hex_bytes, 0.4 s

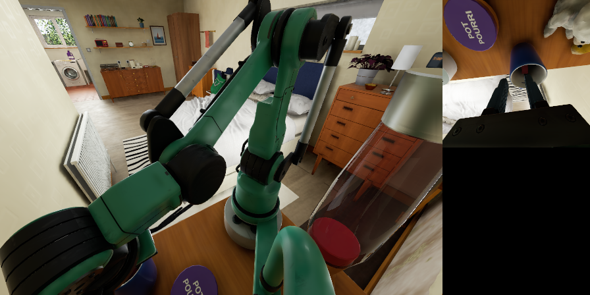R -133 272 100, -21 93 32, -82 1 -58, 27. Camera 405, 0 56 83, 100 0 0

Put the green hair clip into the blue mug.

B5261E7BE7B9CDE428A56
